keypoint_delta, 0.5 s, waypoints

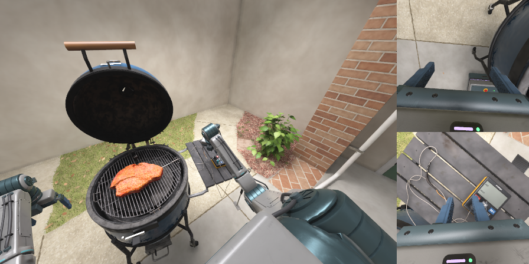R 92 575 611, 16 92 35, 91 0 -41, 36. L -649 637 266, 0 100 0, 83 0 56, 110. Camera 656, 0 58 81, 100 0 0

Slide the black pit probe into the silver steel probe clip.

R493514564446504467455505526 L500500500
